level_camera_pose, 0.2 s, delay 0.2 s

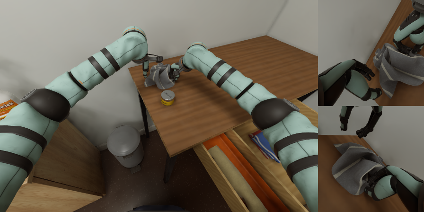R 77 400 501, -1 100 1, -43 -2 90, 0, tips 14 36 102, 18 48 104, 3 49 104. L -61 346 485, 0 100 1, -1 1 -100, 32, tips 13 -17 104, 18 -62 105, 3 -61 105. Base. Head 0 36. Camera 530, 0 77 64, 100 0 0
R519600375499600501457498590000t500500500i500500500m500500500 L485586371500600501499501400032t500500500i500500500m500500500 B500500500 E500500

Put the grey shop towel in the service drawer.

R519601375499600501457499590000t500504498i500496499m500498499 L485592372500600501499501400034i500499500m500499500
